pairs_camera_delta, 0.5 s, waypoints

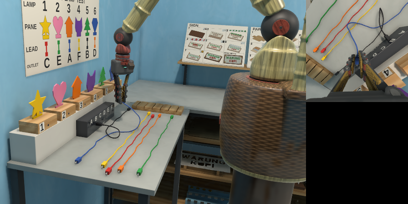R -145 -15 1336, -6 96 28, -82 11 -56, 12. Base. Camera 471, 6 -96 -27

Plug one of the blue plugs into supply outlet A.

position x=-35 y=+49 z=-133 rotation rx=+1.4 ry=-28.2 rz=-8.0 grip=-12 | base forward=+0 left=+0 turn_left=+0.0
